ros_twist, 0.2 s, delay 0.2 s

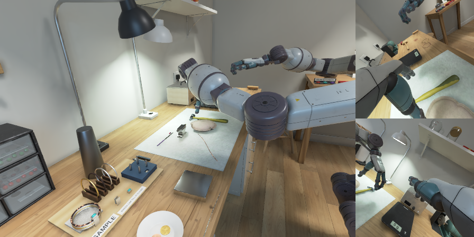R 742 -295 196, 49 10 -86, 85 17 50, 0, tips 84 118 98, 34 101 129, 7 106 138. L 888 14 87, -1 1 -100, -8 100 1, 119, tips 21 14 152, 34 -130 154, 9 -130 154. Base. Camera 520 950 426, 45 -81 -38, -88 -47 -6

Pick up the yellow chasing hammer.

right_twist: {linear: {x: 0.000, y: 0.000, z: 0.000}, angular: {x: 0.00, y: 0.00, z: 0.00}}
right_gripper: {position: 0.000}
right_thumb: {thumb_x: 0.000, thumb_y: 0.000, thumb_z: 0.000}
right_index: {index_x: 0.000, index_y: 0.000, index_z: 0.000}
right_middle: {middle_x: 0.000, middle_y: 0.000, middle_z: 0.000}
left_twist: {linear: {x: 0.011, y: -0.001, z: -0.021}, angular: {x: 0.00, y: 0.00, z: 0.00}}
left_gripper: {position: 0.119}
left_thumb: {thumb_x: 0.000, thumb_y: 0.000, thumb_z: 0.000}
left_index: {index_x: 0.000, index_y: 0.000, index_z: 0.000}
left_middle: {middle_x: 0.000, middle_y: 0.000, middle_z: 0.000}
cmd_vel: {linear: {x: 0.000, y: 0.000}, angular: {z: 0.00}}
